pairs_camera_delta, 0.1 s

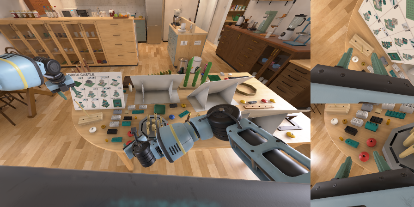R -139 214 586, -48 9 87, 75 -46 47, 60. L -518 -51 638, -14 58 81, 73 -49 47, 52. Base. Head 3 45. Camera 671, 0 -70 -71

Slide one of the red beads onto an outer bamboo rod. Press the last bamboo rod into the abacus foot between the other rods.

R: position x=-13 y=+9 z=+2 rotation rx=+0.2 ry=-0.8 rz=-0.3 | L: position x=+0 y=+0 z=+0 | base forward=+0 left=+0 turn_left=+0.0 | head pan=+0.1 tilt=-0.2
